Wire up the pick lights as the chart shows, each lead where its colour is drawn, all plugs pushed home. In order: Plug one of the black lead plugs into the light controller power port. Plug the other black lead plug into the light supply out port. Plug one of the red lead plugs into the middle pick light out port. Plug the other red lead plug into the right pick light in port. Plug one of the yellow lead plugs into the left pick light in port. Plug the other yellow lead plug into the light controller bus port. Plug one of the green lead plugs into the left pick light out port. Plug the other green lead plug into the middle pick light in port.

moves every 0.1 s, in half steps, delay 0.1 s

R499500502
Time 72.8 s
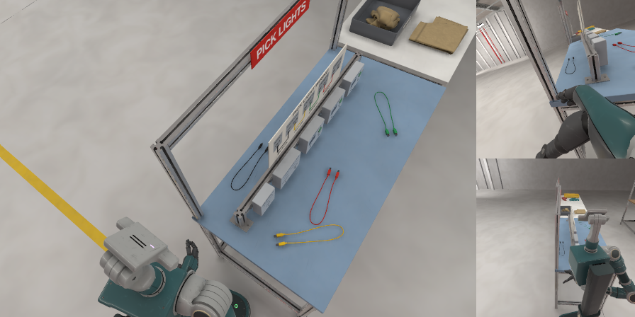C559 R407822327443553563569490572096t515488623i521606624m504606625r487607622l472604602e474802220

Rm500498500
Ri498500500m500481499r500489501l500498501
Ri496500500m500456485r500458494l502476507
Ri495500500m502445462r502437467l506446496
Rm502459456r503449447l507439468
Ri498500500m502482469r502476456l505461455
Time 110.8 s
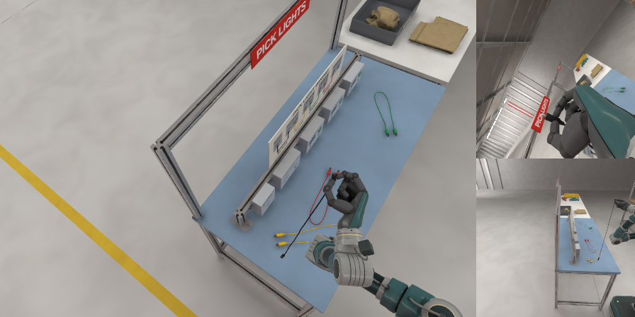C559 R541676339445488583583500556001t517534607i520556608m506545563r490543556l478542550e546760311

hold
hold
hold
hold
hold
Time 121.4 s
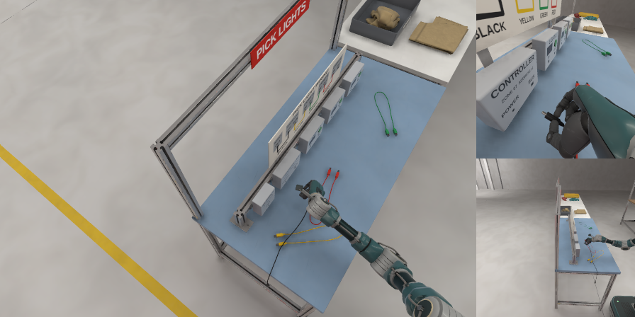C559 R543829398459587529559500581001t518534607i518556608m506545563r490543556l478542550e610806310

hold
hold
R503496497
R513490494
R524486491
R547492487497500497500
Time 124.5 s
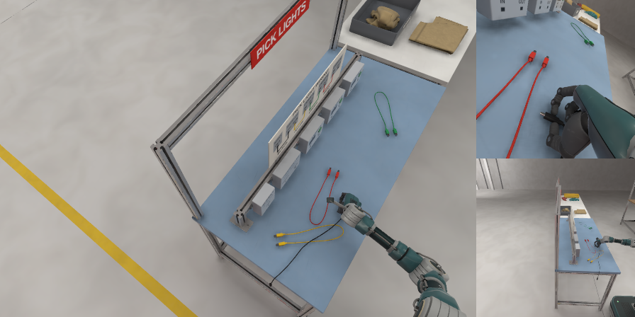C559 R587849385482598510553501585008t517529607i526560608m506544564r490542557l478541551e642805300

Rt501499499i494505500m500500506l501499503
Ri496501500m500500506r500500504l501498504
R501492498503502503500i498500500r500500502l501499503
R501486498506502508500i498500500r500500502
R499490496511504517500r500500502l500500502
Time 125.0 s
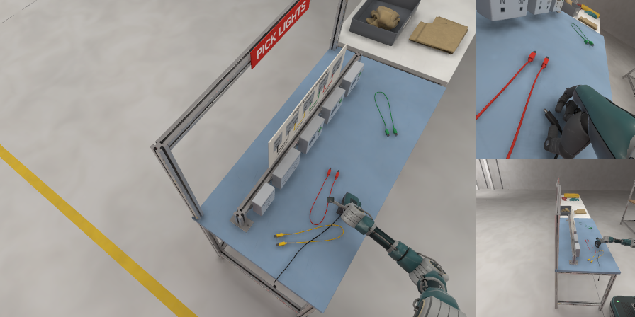C559 R587849386480597512554501584014t517526607i519567608m506544573r490541564l479539558e642805299

R500500494517506523500r500500502
R499502496520508528500l500500501
R499504496521506526500r500499501e513514458
R499506496515504518500
R499508496507502509500
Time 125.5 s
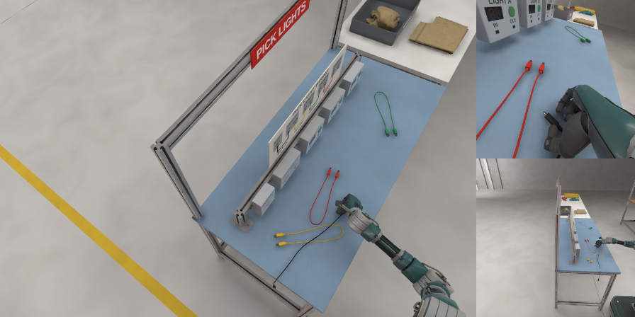C559 R586848385462588527558500582014t517526607i518567608m506544574r490540566l478539560e645809288

R501508498
R500508500501500503500
R499504497
hold
Rt499500500
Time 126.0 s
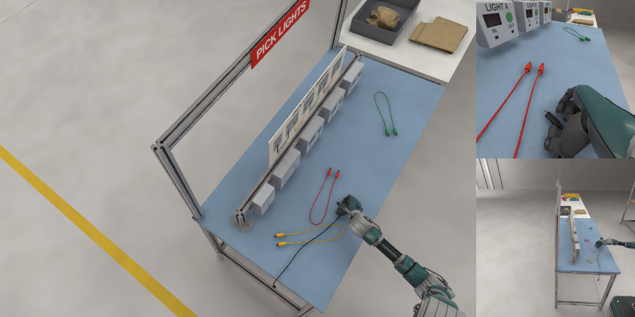C559 R586850386459586529558500581014t518527606i518567608m506544574r490540566l478539560e645809287

Ri499500500
R499502497500502500500
R498500495500514500500
R498496495498526499500
R496494494498530499500
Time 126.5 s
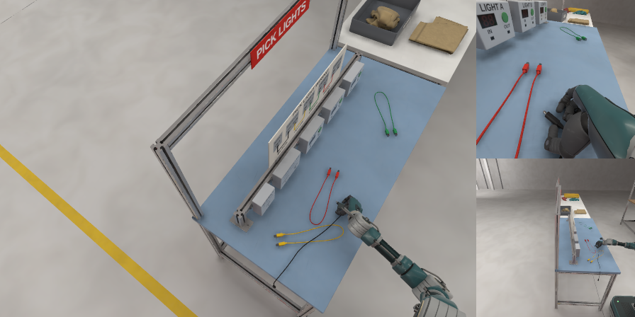C559 R586849385462586533566500575014t517527606i517567608m506544574r490540566l478539560e641812286

R493496495501532498500
R496500494501532498500
R496502494500530500500
R497504497500524500500e465506505
R497504497500518500500
